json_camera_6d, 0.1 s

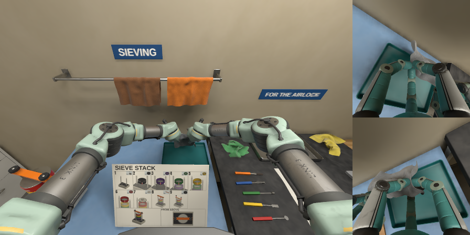R 102 123 839, -6 25 97, 55 82 -18, 3, tips 0 -11 143, 8 4 143, -9 4 143. L -12 121 839, 7 24 97, 45 -87 19, 3, tips 0 11 144, 6 -3 143, -9 -4 144. Base. Head 0 36. Camera 1555, 0 -81 -59
{"right": {"position": [0.102, 0.123, 0.839], "rotation": [0.833, -0.521, 0.186, 0.550, 0.815, -0.181], "gripper": 0.003, "thumb": [0.000, -0.011, 0.143], "index": [0.008, 0.004, 0.143], "middle": [-0.009, 0.004, 0.143]}, "left": {"position": [-0.012, 0.121, 0.839], "rotation": [-0.891, -0.422, 0.169, 0.449, -0.874, 0.187], "gripper": 0.003, "thumb": [0.000, 0.011, 0.144], "index": [0.006, -0.003, 0.143], "middle": [-0.009, -0.004, 0.144]}, "base": [0.000, 0.000, 0.000], "head": [0.001, 0.627]}

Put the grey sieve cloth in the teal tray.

{"right": {"position": [0.107, 0.127, 0.853], "rotation": [0.837, -0.528, 0.140, 0.544, 0.830, -0.122], "gripper": 0.000, "thumb": [0.000, 0.000, 0.138], "index": [-0.006, -0.004, 0.134], "middle": [0.006, -0.004, 0.133]}, "left": {"position": [-0.007, 0.125, 0.853], "rotation": [-0.887, -0.439, 0.144, 0.456, -0.882, 0.117], "gripper": 0.000, "thumb": [0.000, -0.001, 0.137], "index": [-0.009, 0.005, 0.133], "middle": [0.009, 0.005, 0.132]}, "base": [0.000, 0.000, 0.000], "head": [0.001, 0.625]}
